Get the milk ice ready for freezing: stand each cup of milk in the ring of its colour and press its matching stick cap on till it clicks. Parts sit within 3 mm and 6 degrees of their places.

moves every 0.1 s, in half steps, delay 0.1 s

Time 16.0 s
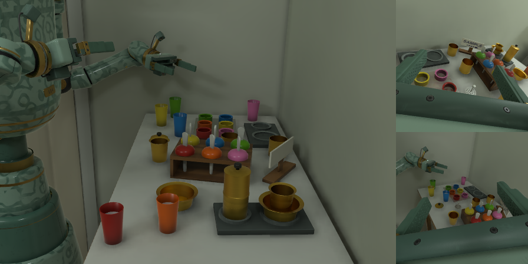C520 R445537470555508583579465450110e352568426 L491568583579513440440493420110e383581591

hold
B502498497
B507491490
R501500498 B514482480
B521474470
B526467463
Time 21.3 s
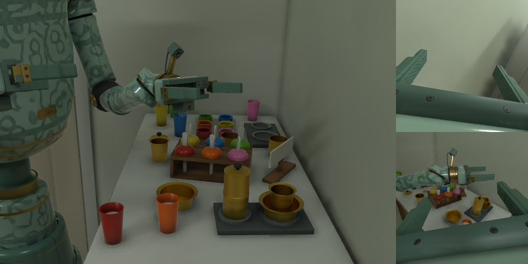C520 R445537413575508566564465431110e343568394 L512547433570487430429489431110e438576530

L416602433543518551500e529484475
L399600446549522545500e528484477
L390598462555526536500e528484477
L388592480557532530500e526484478
L392582497555534523500e522484481
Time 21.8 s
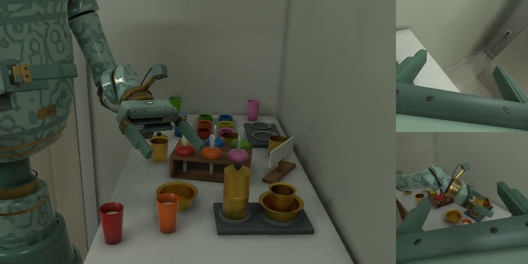C520 R445537413575508566564465431110e343568394 L490572417553542426424485437110e444573524

L399570511551532518500e520484482
L414558518546530514500e517486483
L432544521539528509500e513488483
L450532519530522505500e509492488
L466520517520516503500e507494492
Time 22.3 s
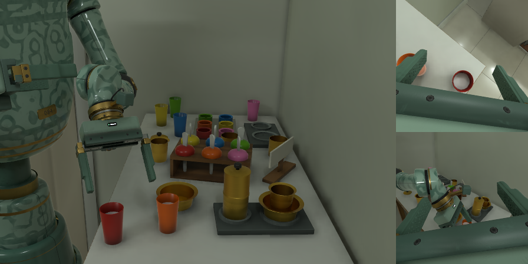C520 R445537413575508566564465431110e343568394 L465590419526577442410497456110e449569520

L481510510512508502500
L494502504
hold
hold
hold
L500502500500500500497
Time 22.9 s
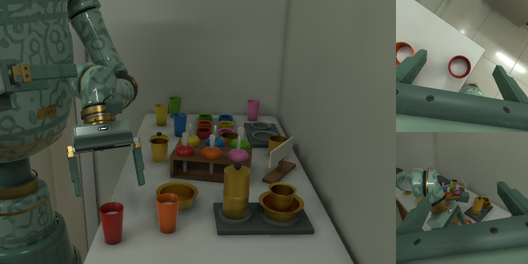C520 R445537413575508566564465431110e343568394 L461593421521583448407500463110e450568519

L501512498
L500524496500502500497
L500536496
L501544496500500500497
L501546498
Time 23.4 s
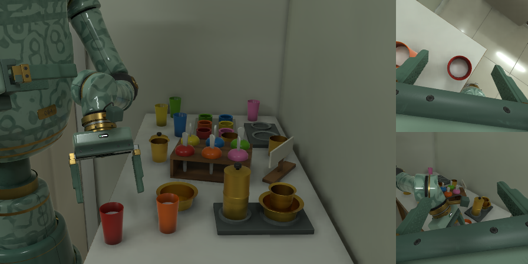C520 R445537413575508566564465431110e343568394 L461597420521583448407500463105e450569519

L500542500500500500497
L497536501
L499526502500500500497
L499514502
L500504500500500500497
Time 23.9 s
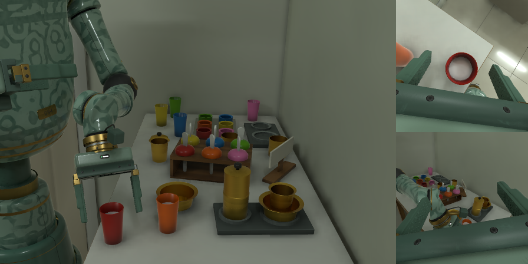C520 R445537413575508566564465431110e343568394 L461607420521583448407500463096e449569520

hold
L500498500500500500497
hold
L499500502500500500497
hold
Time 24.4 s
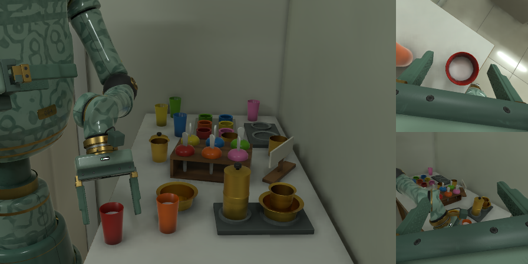C520 R445537413575508566564465431110e343568394 L461608420521583448407500463090e449569520

L500500500500500500497
L500498500
L500498500500500500497
hold
L500500500500500500497
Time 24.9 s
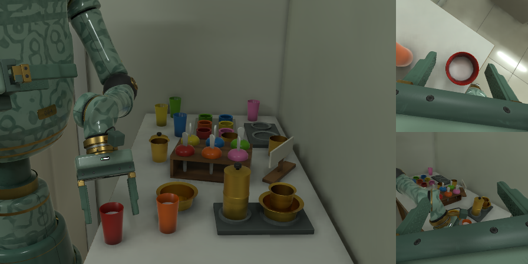C520 R445537413575508566564465431110e343568394 L461608420521583448407500463081e449569520

hold
L500498500500500500497
hold
L499500502500500500497
L497500501
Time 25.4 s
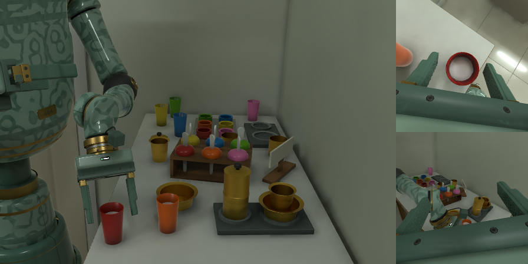C520 R445537413575508566564465431110e343568394 L461608420521583448407500463075e449569520

L497500501500500500497
L500498500
L500500500500500500497
hold
L500500500500500500497
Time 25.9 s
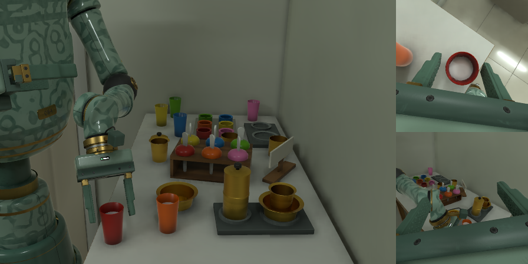C520 R445537413575508566564465431110e343568394 L461608420521583448407500463066e449569520

hold
L500498500500500500497
hold
L500498500500500500497
hold
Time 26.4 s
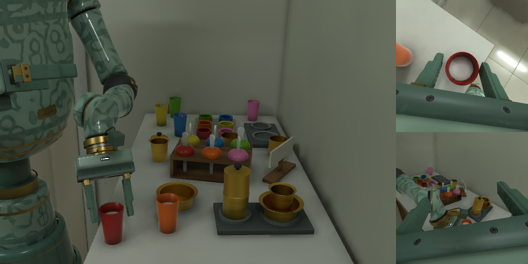C520 R445537413575508566564465431110e343568394 L461608420521583448407500463060e449569520

L499500502500500500497
hold
L499500502500500500497
hold
L500500500500500500497
